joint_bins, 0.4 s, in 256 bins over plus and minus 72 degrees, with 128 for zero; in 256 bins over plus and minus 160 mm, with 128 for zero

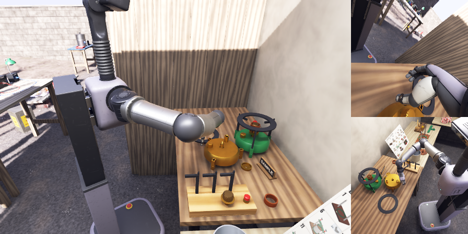R joints 100 73 61 107 125 58 101, 399 -198 113, 0 0 -100, -8 100 0, 43, tips 13 12 105, 20 67 105, 5 67 105, -8 34 55. Torso joints 811. Base. Camera -122 -831 697, 46 75 -48, 85 -53 -1

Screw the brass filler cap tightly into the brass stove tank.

126 108 130 109 132 159 86 142 128 128 128 128 128 128 128 128 128 128 128 128 128 128 128 128
